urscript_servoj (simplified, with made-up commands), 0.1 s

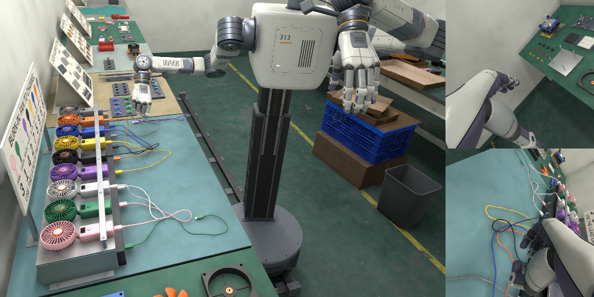R joints -52 4 84 104 90 -85 -93, -2 -573 116, 7 -20 -98, 96 30 0, 12, tips 18 28 106, 17 66 108, 6 43 74, -10 40 66, -21 39 60. L joints 104 12 -74 81 66 -97 64, 607 -16 498, 0 0 -100, -100 0 0, 96, tips 15 12 123, 21 -106 124, 4 -106 125, -13 -107 122, -28 -104 102. Torso joints 792. Base. Camera 1285 -321 791, -84 6 -54, 4 100 5
right: servoj([-0.9152, 0.0754, 1.4646, 1.8183, 1.5728, -1.4762, -1.6155])
right: rq_move(223)
right: set_thumb([0.018, 0.028, 0.106])
right: set_index([0.017, 0.066, 0.108])
right: set_middle([0.006, 0.043, 0.074])
right: set_ring([-0.010, 0.040, 0.066])
right: set_little([-0.021, 0.039, 0.060])
left: servoj([1.8084, 0.2147, -1.2882, 1.4170, 1.1462, -1.6845, 1.1218])
left: rq_move(0)
left: set_thumb([0.015, 0.012, 0.123])
left: set_index([0.021, -0.106, 0.124])
left: set_middle([0.004, -0.106, 0.125])
left: set_ring([-0.013, -0.107, 0.122])
left: set_little([-0.028, -0.104, 0.102])
set_torso([0.792])
set_base([0.000, 0.000, 0.0000])

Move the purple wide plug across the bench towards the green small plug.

right: servoj([-0.9156, 0.0821, 1.5093, 1.7242, 1.5856, -1.5205, -1.7020])
right: set_index([0.017, 0.067, 0.108])
right: set_little([-0.021, 0.039, 0.059])
left: servoj([1.8081, 0.2151, -1.2886, 1.4187, 1.1459, -1.6849, 1.1229])
set_base([0.000, 0.000, 0.0001])
